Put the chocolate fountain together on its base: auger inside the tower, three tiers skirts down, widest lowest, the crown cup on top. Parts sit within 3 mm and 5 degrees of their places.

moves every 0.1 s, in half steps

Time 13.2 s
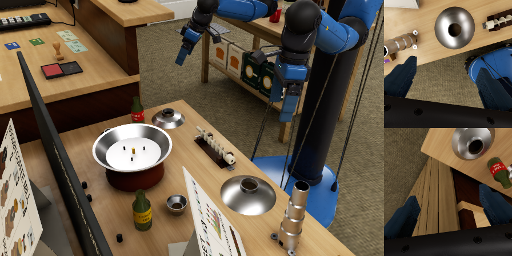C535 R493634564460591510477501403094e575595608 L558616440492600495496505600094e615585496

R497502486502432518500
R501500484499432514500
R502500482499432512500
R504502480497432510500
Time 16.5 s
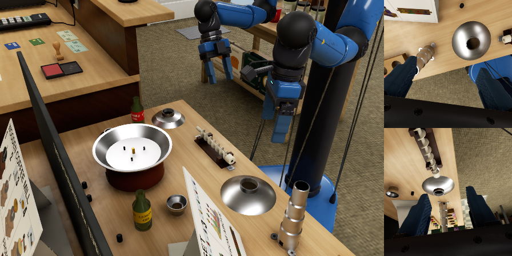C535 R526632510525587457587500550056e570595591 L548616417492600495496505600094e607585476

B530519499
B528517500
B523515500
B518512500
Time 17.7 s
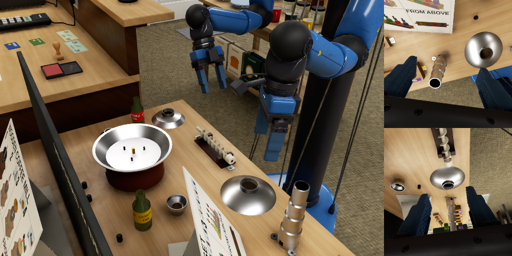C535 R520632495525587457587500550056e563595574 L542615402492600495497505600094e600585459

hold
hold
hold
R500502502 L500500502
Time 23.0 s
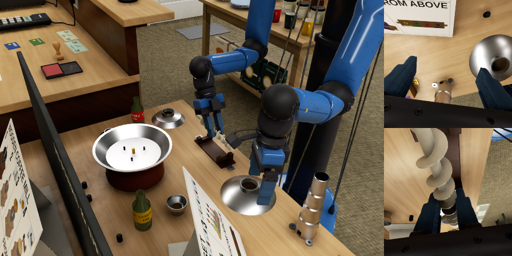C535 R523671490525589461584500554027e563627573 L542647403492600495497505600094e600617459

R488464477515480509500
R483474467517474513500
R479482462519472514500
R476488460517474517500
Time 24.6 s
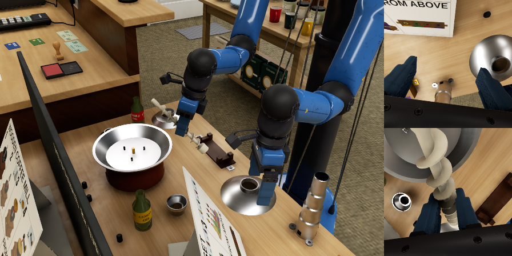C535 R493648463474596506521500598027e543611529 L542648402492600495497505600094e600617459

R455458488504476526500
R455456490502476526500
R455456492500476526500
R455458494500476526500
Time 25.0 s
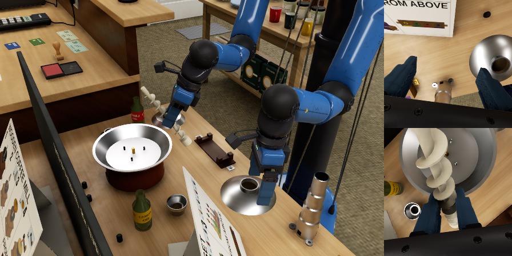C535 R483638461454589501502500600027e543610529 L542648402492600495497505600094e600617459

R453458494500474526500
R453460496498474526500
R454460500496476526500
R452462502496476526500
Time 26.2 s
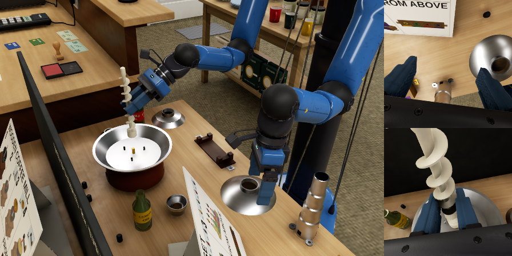C535 R454631463425551458450500587027e545620548 L542648403492600495497505600094e600617459

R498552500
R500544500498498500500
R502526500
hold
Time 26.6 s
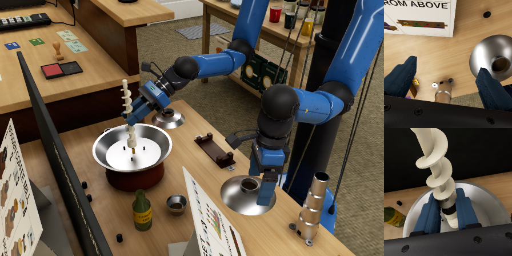C535 R454639463426550456449500586027e546622551 L542648402492600495497505600094e600617459

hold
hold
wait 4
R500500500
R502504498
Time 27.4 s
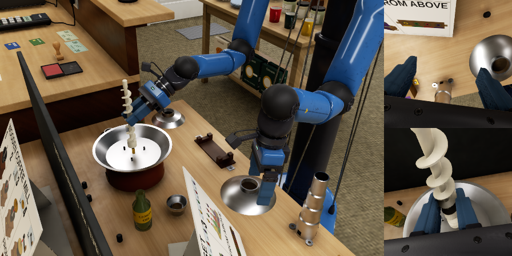C535 R454639463426550456449500586027e546621551 L542648402492600495497505600094e600617459

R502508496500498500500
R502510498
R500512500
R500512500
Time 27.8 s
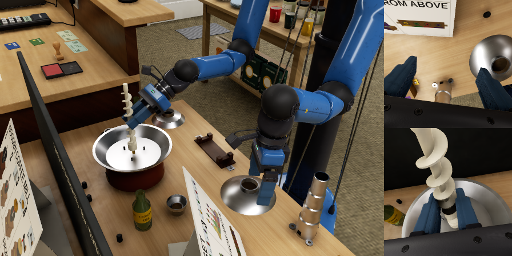C535 R454642462426550455448500585027e546622551 L542648402492600495497505600094e600617459

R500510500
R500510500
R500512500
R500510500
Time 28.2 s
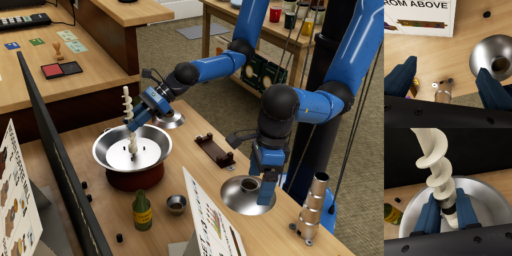C535 R454644462426550455448500585027e547622551 L542648402492600495497505600094e600617459

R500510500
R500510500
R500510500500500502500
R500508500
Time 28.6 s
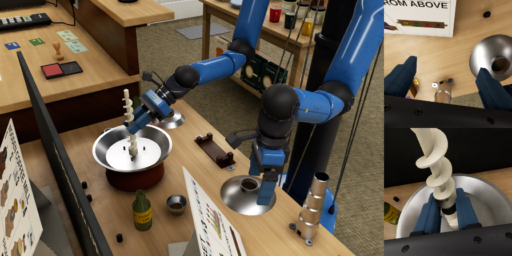C535 R454646462426550455448500585027e547622551 L542647403492600495497505600094e600617459

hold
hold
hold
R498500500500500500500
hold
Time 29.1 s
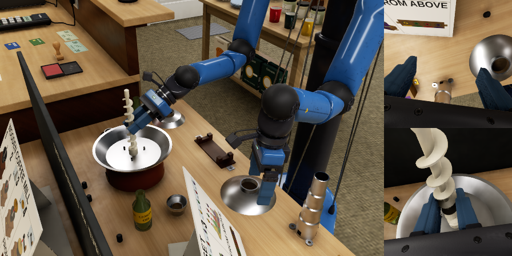C535 R455646462426550455448500585027e547622552 L542648403492600495497505600094e600617459

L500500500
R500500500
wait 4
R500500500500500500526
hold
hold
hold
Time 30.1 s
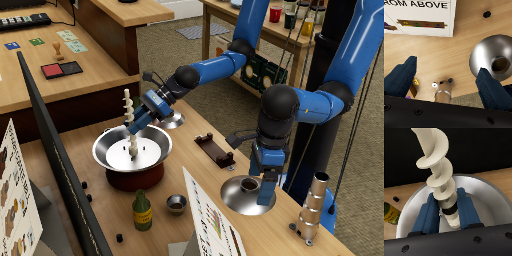C535 R455646462426550455448500585037e547622552 L542648403492600495497505600094e600617459

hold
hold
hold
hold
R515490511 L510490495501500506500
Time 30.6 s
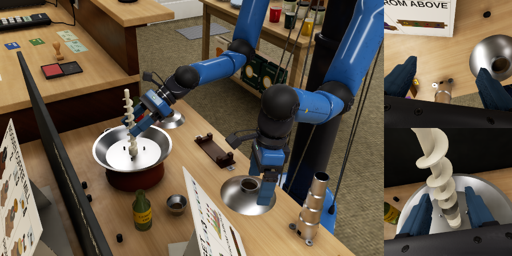C535 R455646462426550455448500585053e547622552 L542648402492600495497505600094e600617459

R534480521 L519478490501500512500
R549470530500500498500 L527470490500500520500
R555464537502500496500 L533466489500502528474
R559472553507502489500 L539464489503504532500
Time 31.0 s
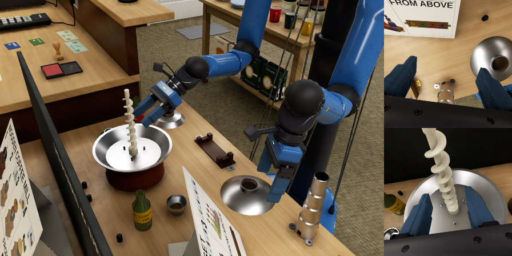C535 R464640468427551455448500585053e553625558 L548642400477597495497504600094e606619459

R556484569512506479500 L547464490503506534500
R545498584516510473500 L556468493503506534500
R534512595516512473500 L564472495503506532500
R521522601516514473500 L572484498503508530500
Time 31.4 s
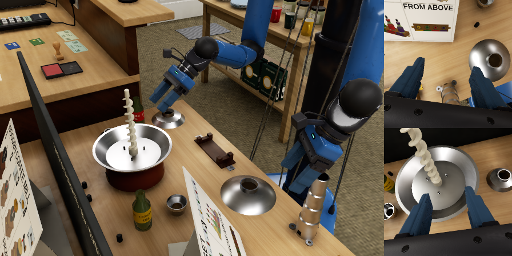C535 R475639486435568466454500589053e559627566 L560634398453588499500501600068e617622462

R511530601514516473500 L574496500502508528500
R505536602512520473500 L560504499502504522500
R501538600512520473500 L542508498503502512500
R498538597510520475500 L520506498
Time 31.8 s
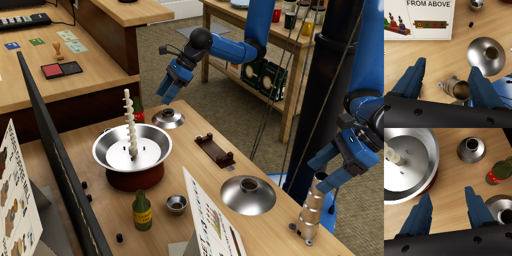C535 R477647509447582480466501594053e561627572 L573635398439579502504500600068e624624466

R500534588508520479500 L504504500500500500500
R502528570507516485500
R502518548503512492500
R502508526502506496500
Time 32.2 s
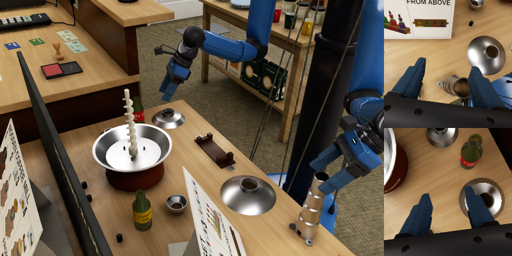C535 R477653524455589489477500597053e564627575 L574635398439579502504500600068e625624466

hold
hold
hold
hold
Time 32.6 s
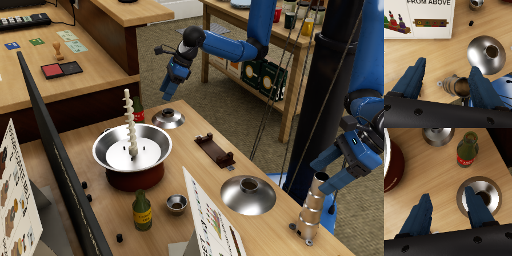C535 R477653525455589490478500598053e564628575 L574635398439579502504500600068e625624466

hold
hold
R500500502
hold
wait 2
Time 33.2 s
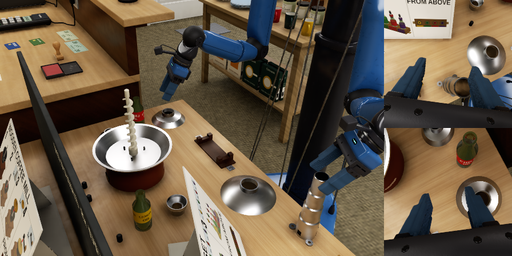C535 R477653525455589490478500598053e564628575 L574635398439579502504500600068e625624466

R500500500 L504498518500504502500
L505500534500510504500
L503504538501512506500
L503508534501510506500
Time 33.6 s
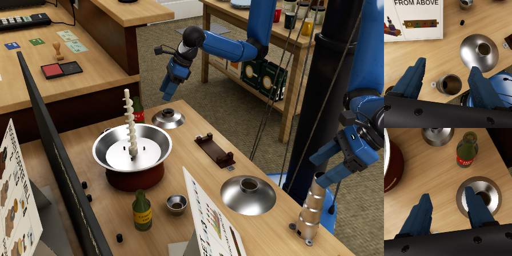C535 R477653525455589490478500598053e564628575 L575636404436577507511500599068e626625470

L500522522
L497534508
L496538502500502500500
L498538500
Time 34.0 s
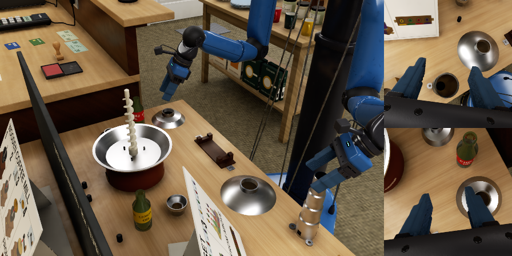C535 R477653525455589490478500598053e564628575 L574643406436576508513500599068e626626475

L498540502
L498538500
L498536500
L498532500
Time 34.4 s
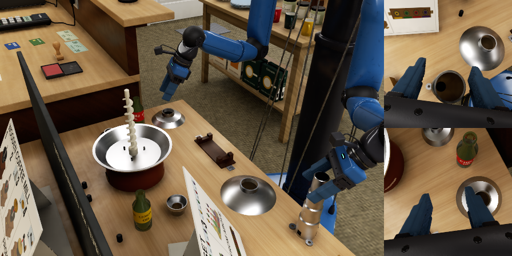C535 R477653525455589490478500598053e564628575 L574652406436576508513500599068e627627477

L498518500
hold
hold
L500498500500500500460
L500500500500500500460
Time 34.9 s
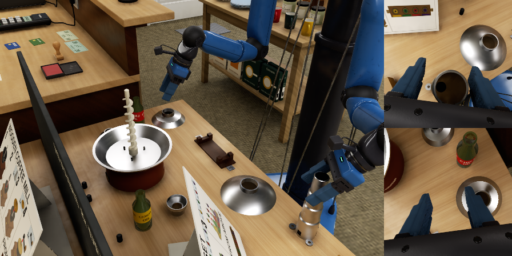C535 R477653525455589490478500598053e564628575 L573653406436576508513500599068e627627478

L500500500500500500460
L500500500500500500460
L500498500500500500460
L500498500500500500490
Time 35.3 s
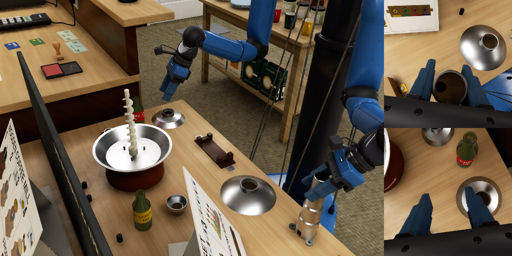C535 R477653525455589490478500598053e564628575 L573653407436576508513500599040e627627478

L500498500500500500490
L500498500500500500490
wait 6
L502496500
hold
hold
hold
L500478502
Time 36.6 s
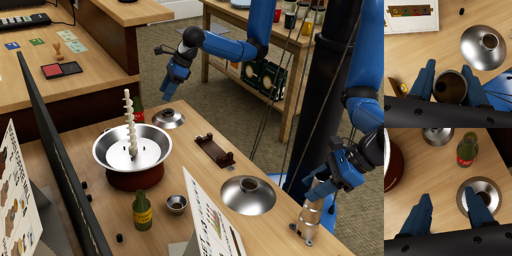C535 R477653525455589490478500598053e564628575 L574653406436576508513500599040e627627478

L498460502
L492452505
L483450508
L465452513
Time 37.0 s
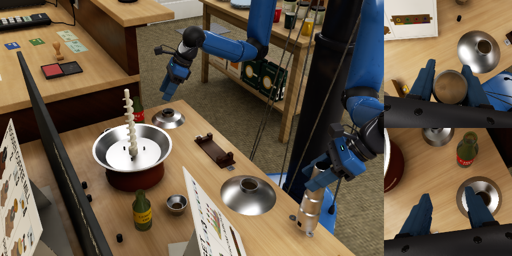C535 R477653525455589490478500598053e564628575 L572644407436577508513500599040e626626476

L447454519500500502500
L430454526
L418452529500498504500
L414448527500496504500
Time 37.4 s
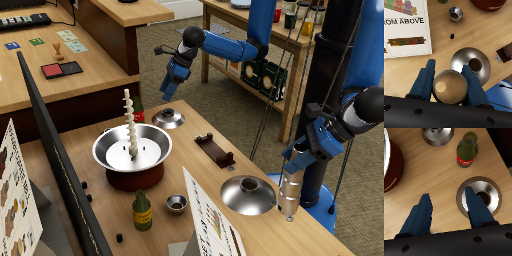C535 R477653525455589490478500598053e564628575 L557634412435576508512500599040e623626473

L414444527500496502500
L416440527498496502500
L416438525498496502500
L418436525
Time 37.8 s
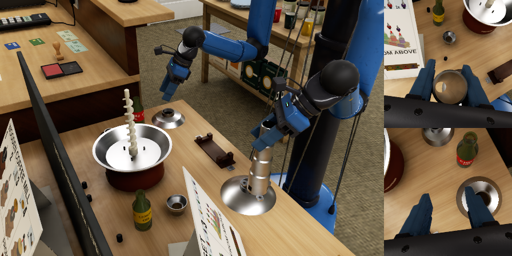C535 R477653525455589490478500598053e564628575 L537622418434575506509500600040e614624468

L418432525500496500500
L420432525
L422430525500496502500
L424430525
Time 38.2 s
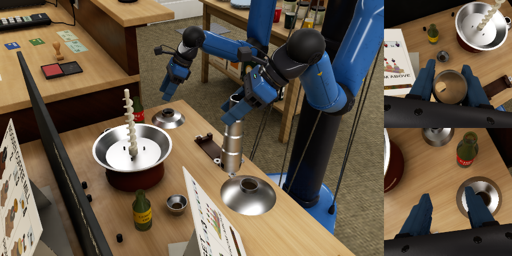C535 R477653525455589490478500598053e564628575 L519608424434575504506499600040e600618462

L426428524498498500500
L426428526498498500500
L426428528500496500500
L426428528
